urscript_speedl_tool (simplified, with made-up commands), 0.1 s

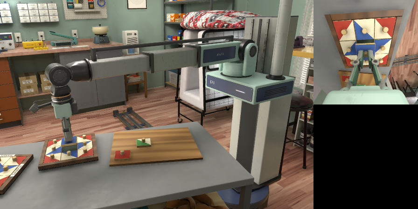R -333 407 802, 1 100 0, -27 0 96, 12. Base. Camera 475, -1 34 94, 100 3 0

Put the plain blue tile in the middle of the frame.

speedl(in_tool([-0.003, 0.003, 0.004, 0.00, 0.00, 0.00]), a=5)
rq_move(255)
set_base([0.000, 0.000, 0.00])
